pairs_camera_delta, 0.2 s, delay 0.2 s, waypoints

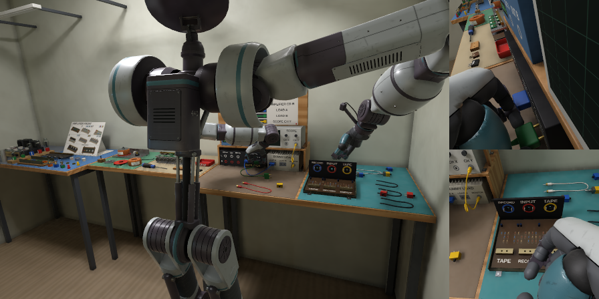R 450 42 1110, -54 79 29, 55 8 83, 10, tips 24 37 133, 26 80 135, 9 54 93. L 193 86 1652, 17 85 49, 92 5 -39, 16, tips 25 -32 135, 26 -81 136, 9 -56 78. Base. Camera 1383, -6 -97 -24

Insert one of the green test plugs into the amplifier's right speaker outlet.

R: position x=+0 y=-1 z=+0 rotation rx=+0.2 ry=+0.7 rz=+0.0 grip=+1 thumb thumb_x=+0 thumb_y=+0 thumb_z=+0 index index_x=+0 index_y=+0 index_z=+0 middle middle_x=+0 middle_y=+0 middle_z=+0 | L: position x=-6 y=+4 z=-9 rotation rx=-0.2 ry=+0.1 rz=-0.2 grip=+7 thumb thumb_x=+0 thumb_y=+5 thumb_z=-1 index index_x=+0 index_y=-5 index_z=+0 middle middle_x=+0 middle_y=+0 middle_z=+0
